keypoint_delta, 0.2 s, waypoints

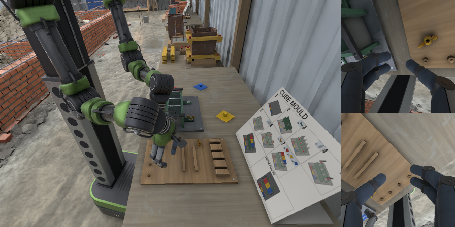R -38 487 401, 0 100 0, -65 0 -76, 39, tips 0 -29 145, 12 28 147, -12 28 146. L -77 548 625, 1 93 36, -38 34 -86, 25, tips 0 21 146, 12 -20 146, -12 -20 147. Base. Camera 1500, -3 60 80, 100 6 0

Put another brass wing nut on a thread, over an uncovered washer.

R500500501497500497503500504t500500500i500501500m500500500 L499529476501499499496504492t500500500i500500499m500499499 B500500500
